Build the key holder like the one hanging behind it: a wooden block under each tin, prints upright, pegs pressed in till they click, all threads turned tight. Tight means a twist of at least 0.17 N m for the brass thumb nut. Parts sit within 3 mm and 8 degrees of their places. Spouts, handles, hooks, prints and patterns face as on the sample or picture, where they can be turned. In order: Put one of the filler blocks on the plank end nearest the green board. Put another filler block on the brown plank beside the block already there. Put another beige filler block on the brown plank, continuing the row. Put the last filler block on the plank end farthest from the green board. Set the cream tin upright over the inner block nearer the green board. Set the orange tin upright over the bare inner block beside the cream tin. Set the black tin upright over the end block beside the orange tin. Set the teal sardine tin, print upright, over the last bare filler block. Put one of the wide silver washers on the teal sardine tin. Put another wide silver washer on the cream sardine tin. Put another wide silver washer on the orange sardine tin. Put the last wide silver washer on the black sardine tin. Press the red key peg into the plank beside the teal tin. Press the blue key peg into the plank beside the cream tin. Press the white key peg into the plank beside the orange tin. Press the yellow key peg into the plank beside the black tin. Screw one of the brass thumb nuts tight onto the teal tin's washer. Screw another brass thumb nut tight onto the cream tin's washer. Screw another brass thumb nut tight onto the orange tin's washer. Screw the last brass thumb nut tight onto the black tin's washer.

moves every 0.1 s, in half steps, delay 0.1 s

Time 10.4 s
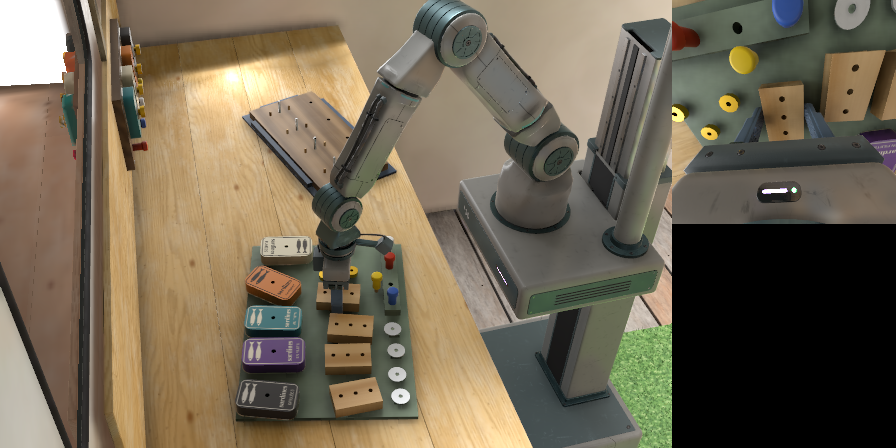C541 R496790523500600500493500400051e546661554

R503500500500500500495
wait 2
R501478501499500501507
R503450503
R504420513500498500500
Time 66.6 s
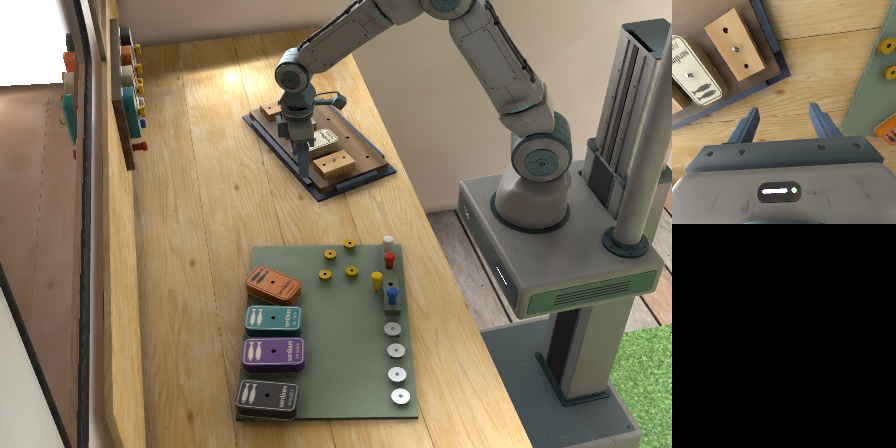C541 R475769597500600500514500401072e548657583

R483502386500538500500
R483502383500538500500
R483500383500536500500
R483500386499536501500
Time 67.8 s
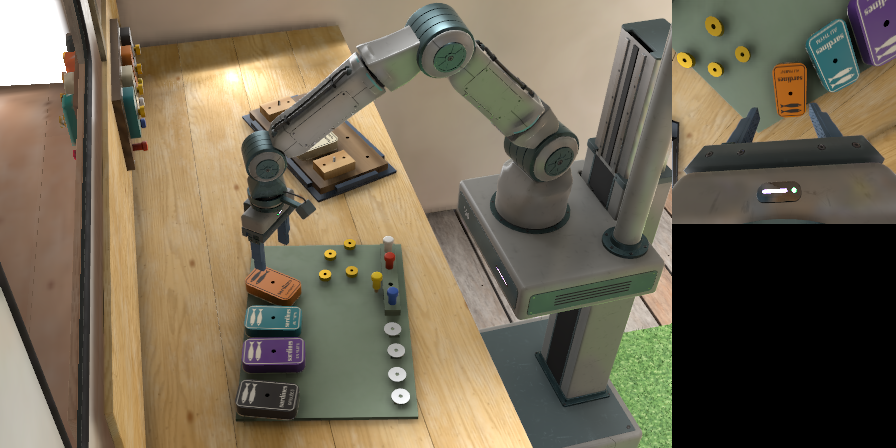C541 R464772531500600500450500413072e540667552

hold
R501502501
hold
hold
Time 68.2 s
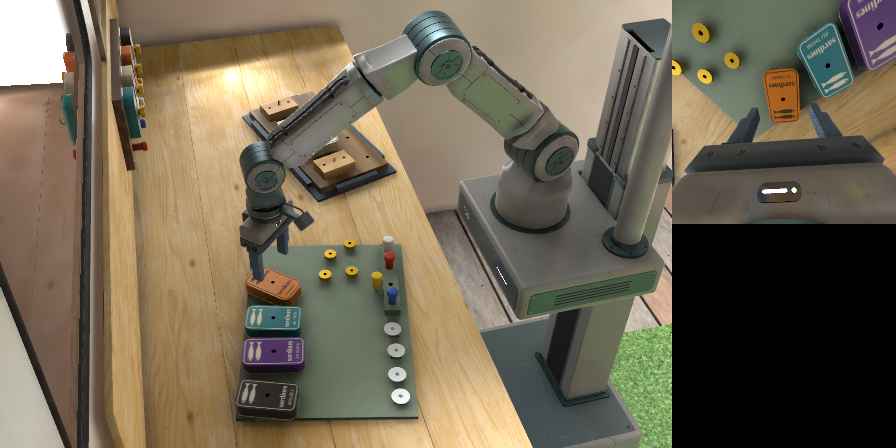C541 R464773530500600500450500413072e540667551

hold
R503524503
R501548504
R501568504
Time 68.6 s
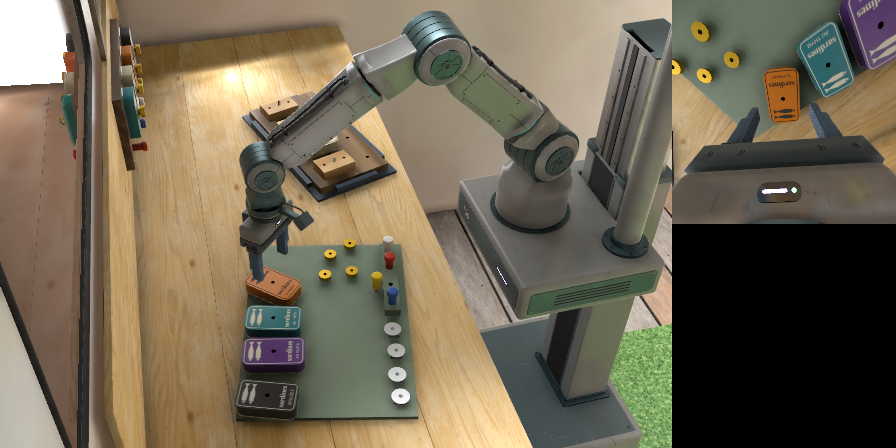C541 R464776530500600500450500413072e538669550

R500568503
R503556503
R503540500
R503520500
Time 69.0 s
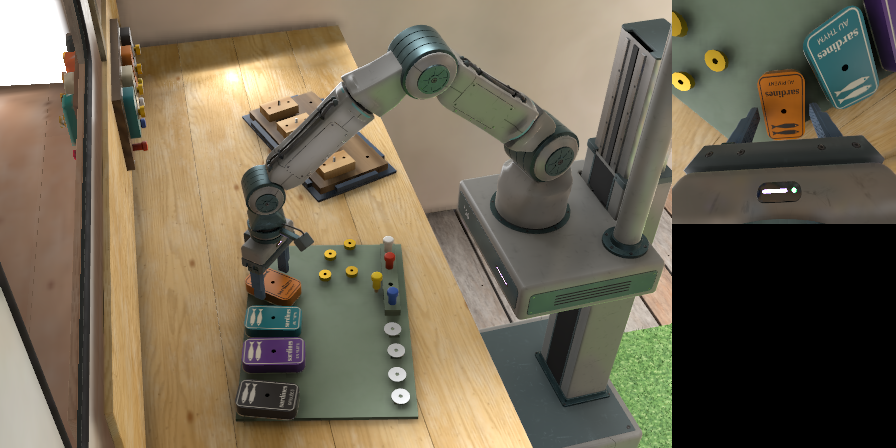C541 R463788531500600500450500413072e534674549

hold
hold
R503500503500500500484
hold
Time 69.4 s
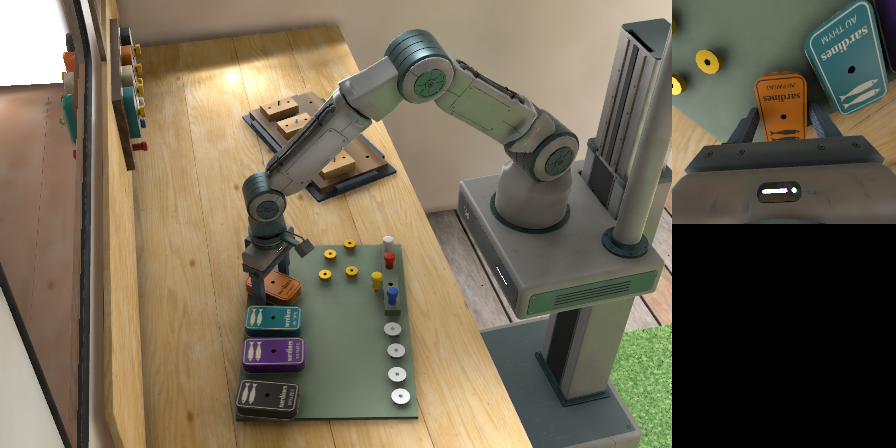C541 R464790531500600500450500413072e533674549

hold
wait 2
R503500500499500501495
hold
hold
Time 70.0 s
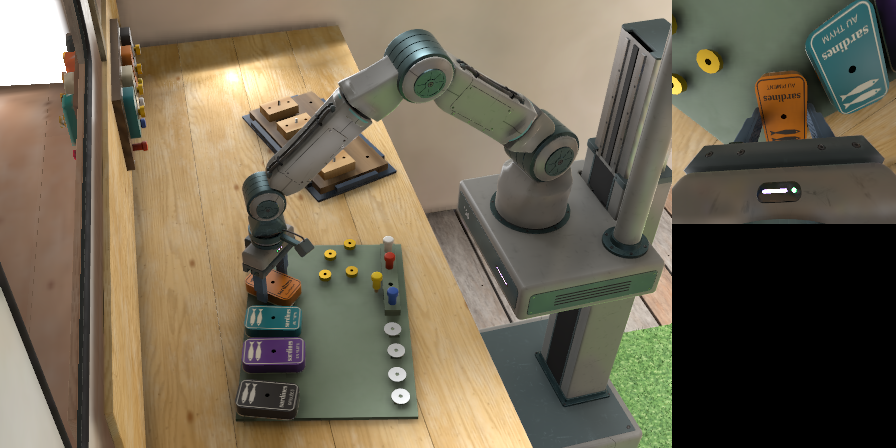C541 R464790531500600500450500413059e533674549

R503502500
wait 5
R503482500500500500508
R503456503
R504424513
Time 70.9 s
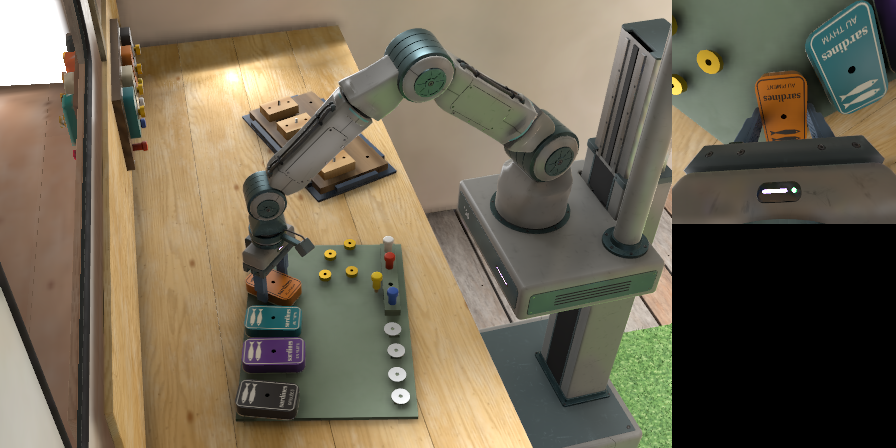C541 R464788531500600500450500413059e535672550

R506410530500496500500
R507418558500490500500
R511440587500484500500
R512466605500478500500
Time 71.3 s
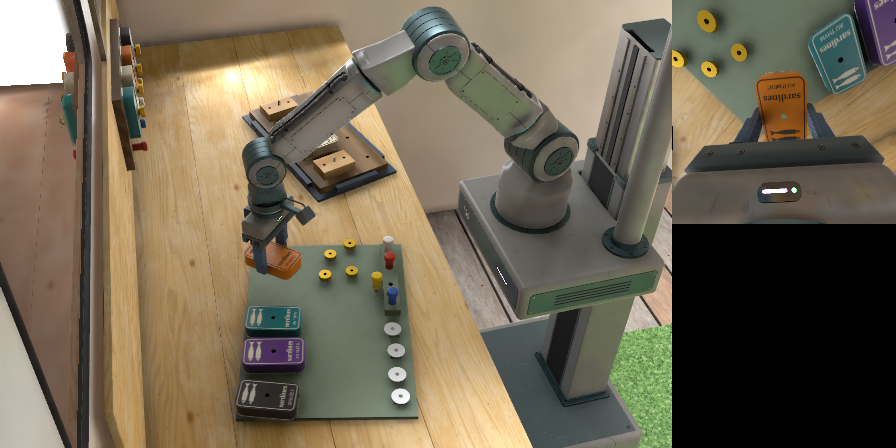C541 R464771539500600500454499411059e542664557

R513484612501476499500
R513496615501474499500
R513500615500474500500
R514500617500472500500
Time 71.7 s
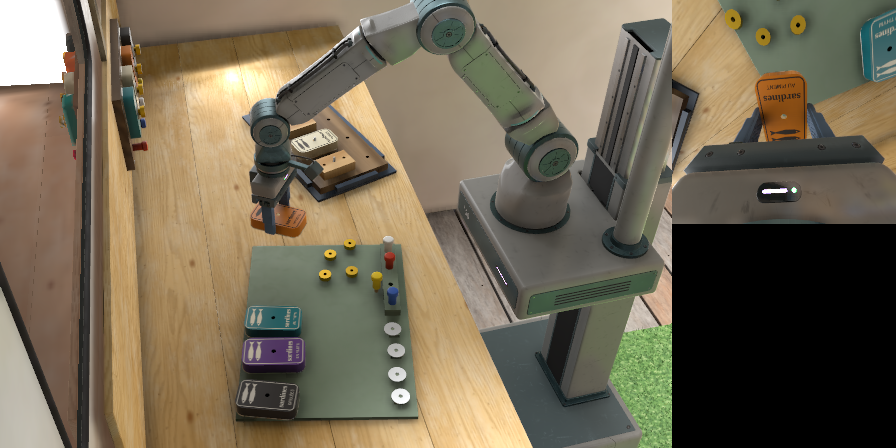C541 R466768562500600500471500404059e544660569

R511500617500472500500
R513502615500470500500
R513502615501470501500
R514500617501470501500
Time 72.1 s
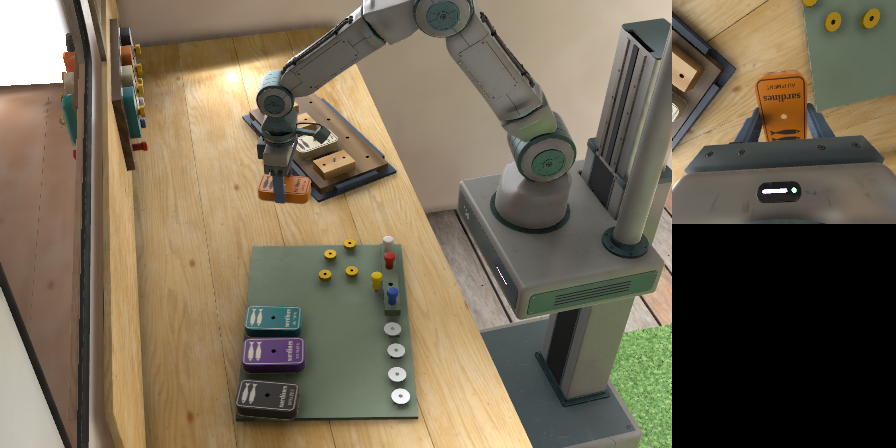C541 R468768585500600499491499400059e545659580

R513500615500470500500
R513500615500470500500
R513502615500470500500
R513502615501470501500
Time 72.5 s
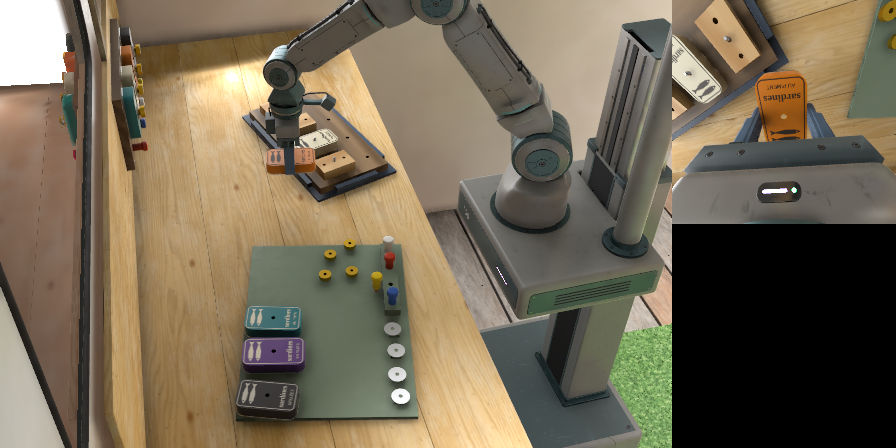C541 R470768609500600500512500401059e545660591

R511502617500470500500
R511500617500472500500
R513500615500474500500
R514502614501474501500
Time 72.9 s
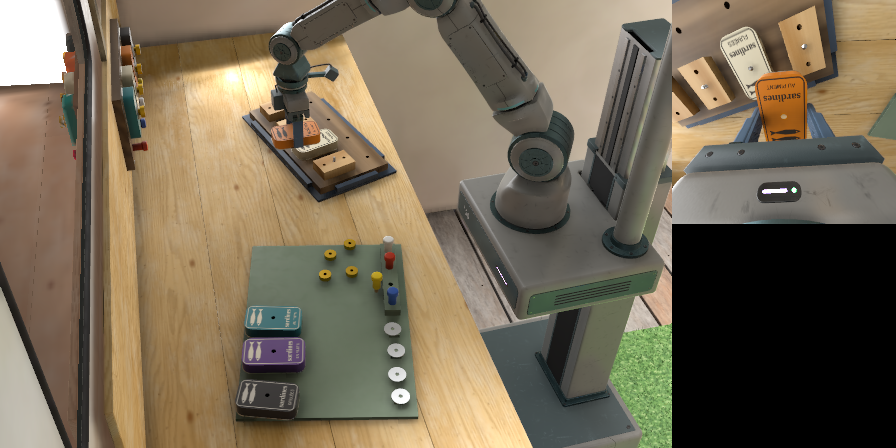C541 R472768633500600499532499405059e544663603

R513502612501476501500
R512504608500478500500
R512506600501482499500
R509512575503488500500
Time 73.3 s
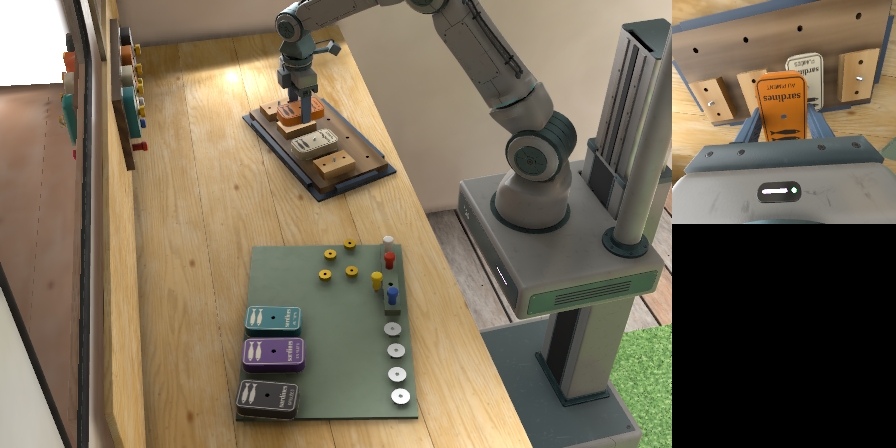C541 R474768655500600499547499412059e543669615

R506514548501494501500
R505512523
hold
hold
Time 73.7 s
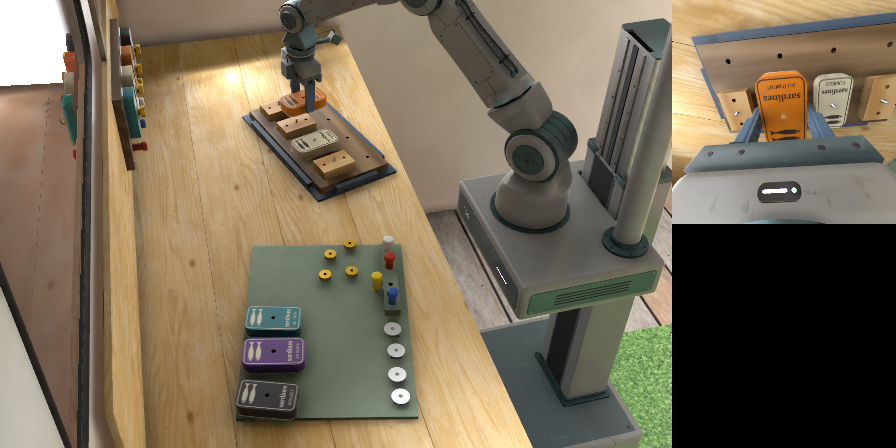C541 R475770664500600500551500414059e542671619

hold
hold
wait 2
R490514492500500500506
R478526488
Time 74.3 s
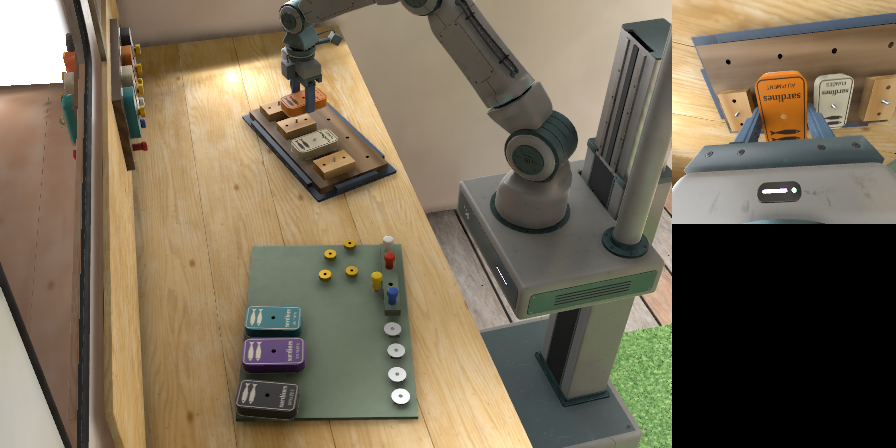C541 R475770664500600500551500414059e542672619

R475540485500498500500
R482544489
R493544495
R499540499
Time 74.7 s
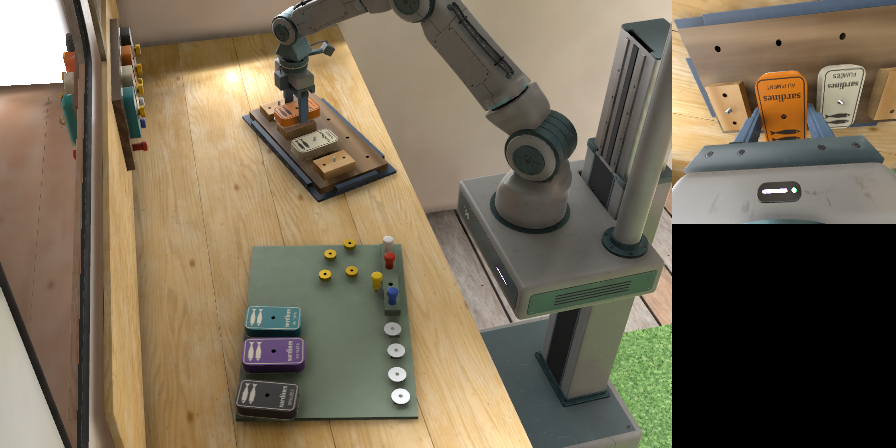C541 R470778661500600500551500414059e537677619

R501530499
R503522500
R503518500
R503518500
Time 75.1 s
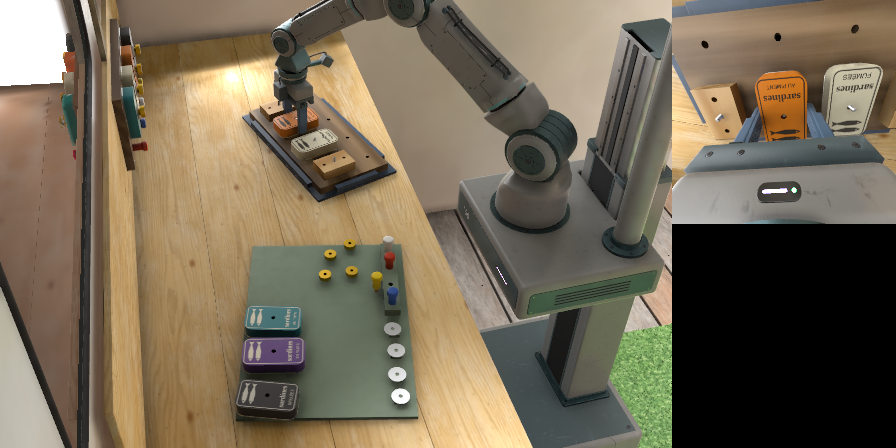C541 R470784661500600500551500414059e536679620

hold
hold
hold
R503502500500500500513
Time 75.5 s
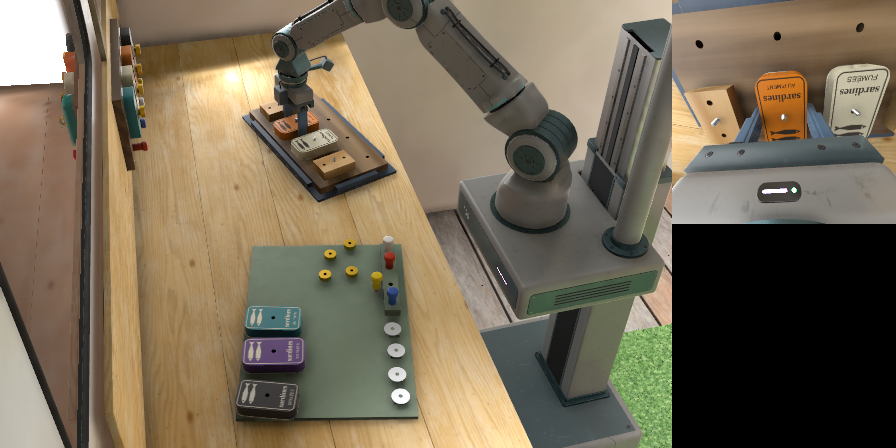C541 R470786661500600500551500414059e536679620

hold
hold
hold
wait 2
R503478500
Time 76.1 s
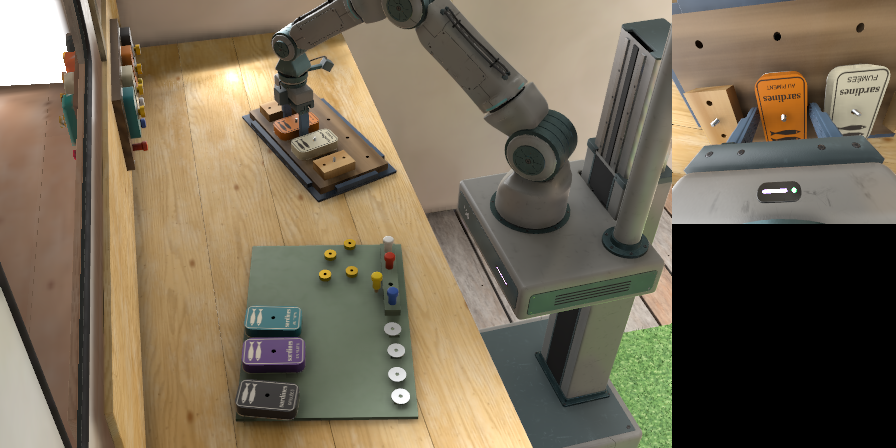C541 R470786661500600500551500414072e536679620

R503454497
R502432485
R502432463
R501444429500504500500
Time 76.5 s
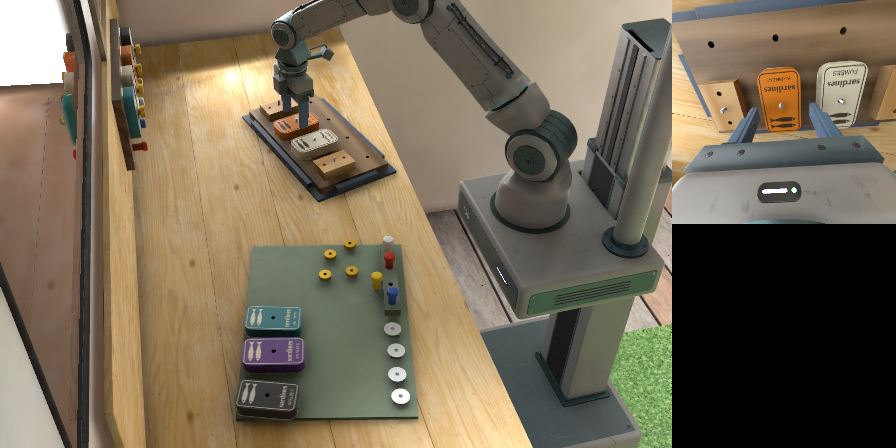C541 R470774658500600500551501414072e539673617

R499464401499508499500
R499482385500508500500
R499494382500508500500
R499500382500510500500
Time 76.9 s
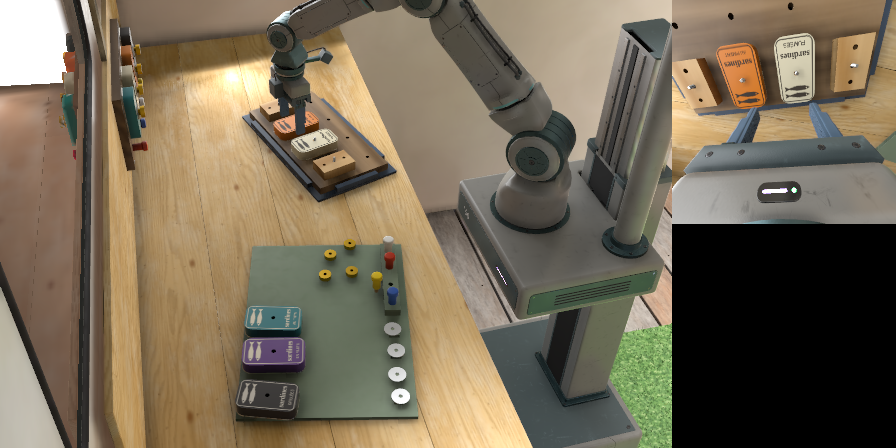C541 R469769636500600501547501412072e542665604

R499502382497512500500
R499502382497512500500
R500500384500510500500
R499500382500510500500
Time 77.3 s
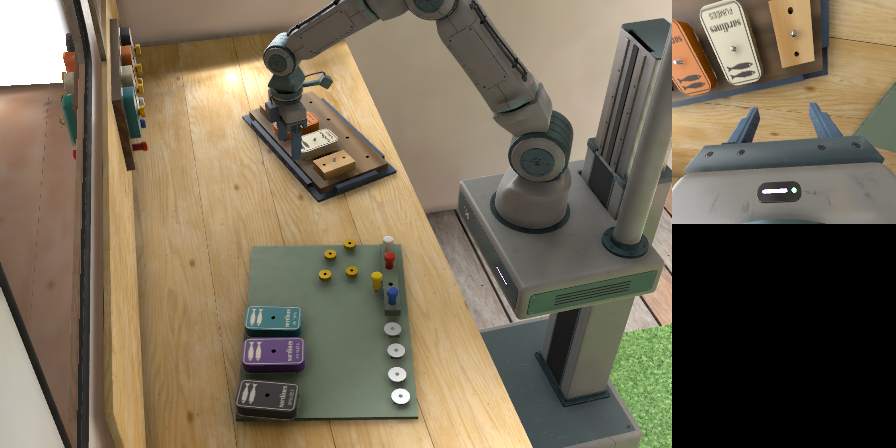C541 R469769612500600500539500408072e544661593

R499502382500512500500
R499500382500512500500
R499500382500512500500
R499500382500512500500
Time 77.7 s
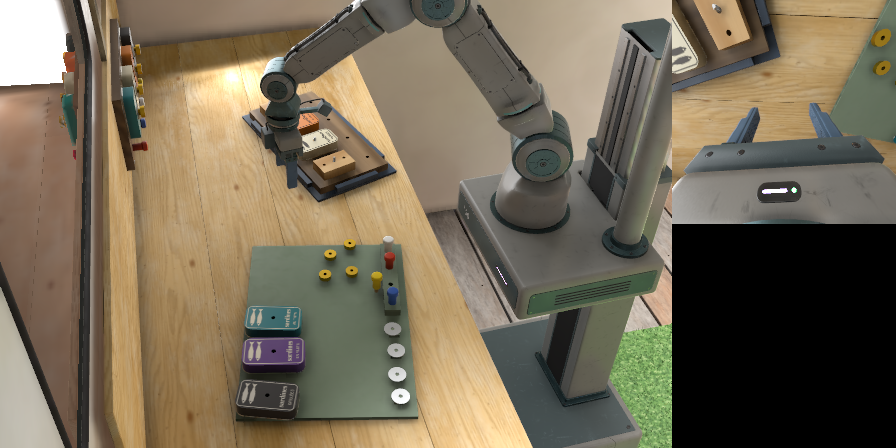C541 R468769588500600501531501405072e544659582

R500502384499512501500
R499502382499512501500
R499500382500512500500
R499500382499512499500
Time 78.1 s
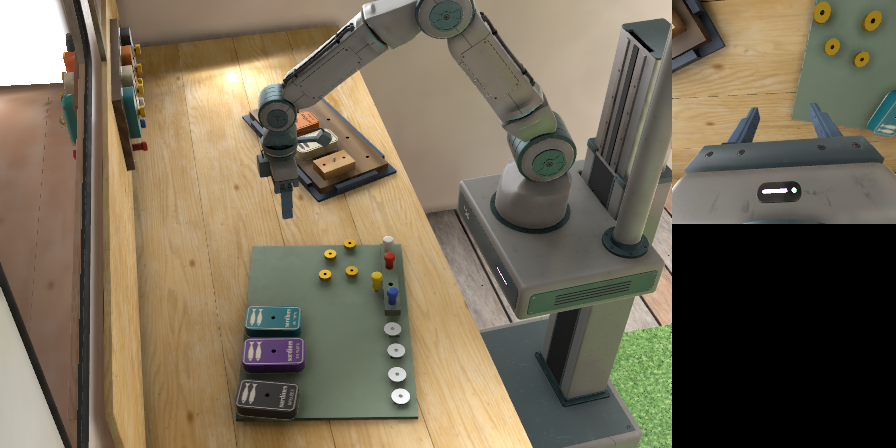C541 R468769564500600500523501403072e544659572

R499502382500514500500
R499502385500514500500
R497500384499512501500
R499500382499512501500
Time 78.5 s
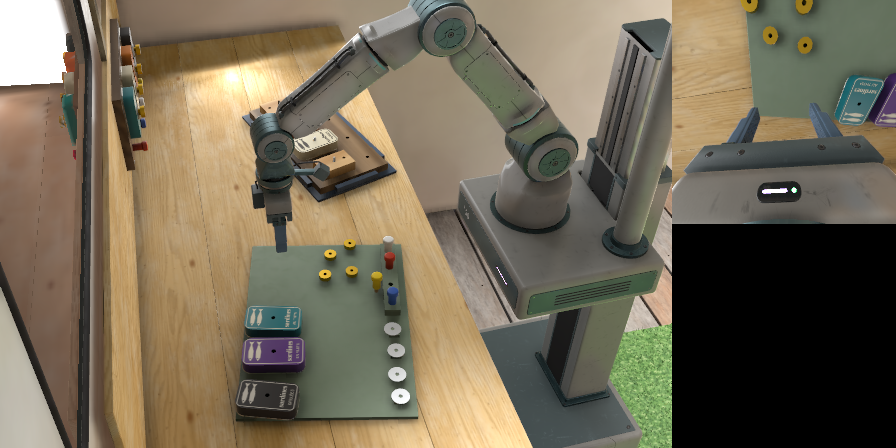C541 R467769540500600500514500401072e542662561

R500500384500512500500
R499500382500512500500
R499502385500512500500
R499502385499512501500
